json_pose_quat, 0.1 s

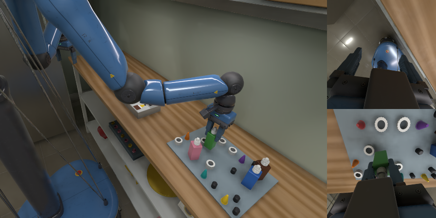R 507 -498 98, 0 0 -100, 9 -100 0, 35. L 227 448 116, 2 4 -100, 66 -75 -1, 94. Base. Camera 10 -745 555, 55 61 -57, 78 -61 10
{"right": {"position": [0.507, -0.498, 0.098], "rotation": [0.002, 0.999, 0.043, 0.002], "gripper": 0.035}, "left": {"position": [0.227, 0.448, 0.116], "rotation": [0.013, -0.936, -0.350, -0.018], "gripper": 0.094}, "base": [0.000, 0.000, 0.000]}

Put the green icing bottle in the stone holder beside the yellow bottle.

{"right": {"position": [0.505, -0.448, 0.114], "rotation": [0.001, 0.999, 0.040, 0.001], "gripper": 0.030}, "left": {"position": [0.227, 0.449, 0.116], "rotation": [0.012, -0.936, -0.350, -0.018]}}
